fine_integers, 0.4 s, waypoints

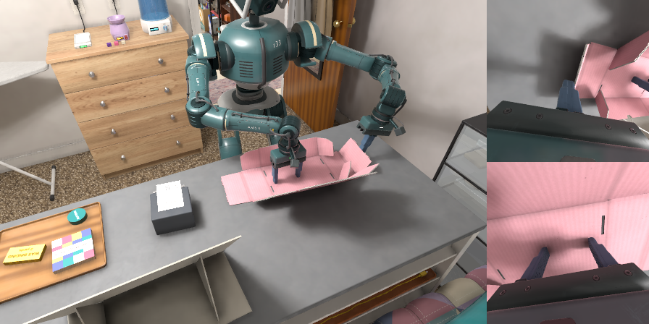R 511 -26 15, 1 0 -100, 9 -100 0, 76. L 498 267 63, 0 -28 -96, 0 -96 28, 0. Base. Camera 1261 -351 805, -73 17 -66, 25 97 -3
51125,-2593,1475,-31374,-1410,-147,7577,49783,26709,6265,28591,-33,-33,0,0,0,0

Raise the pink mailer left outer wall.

50993,-2755,-326,-31399,-1530,-29,7605,50001,25792,5306,25348,4,-98,45,1,6,2
